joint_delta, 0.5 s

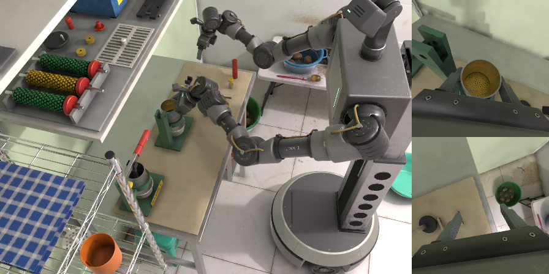R joints 47 10 30 71 -48 -107 32, 661 -455 104, 25 -8 -96, -29 -96 0, 86. L joints 59 -4 -55 67 -18 -74 72, 743 -37 162, 77 0 -64, -1 -100 0, 74. Torso joints 763. Base. Camera 379 970 1371, 13 -58 -80, -99 -12 -7

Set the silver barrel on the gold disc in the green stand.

L497502487494510511502492 B500500500
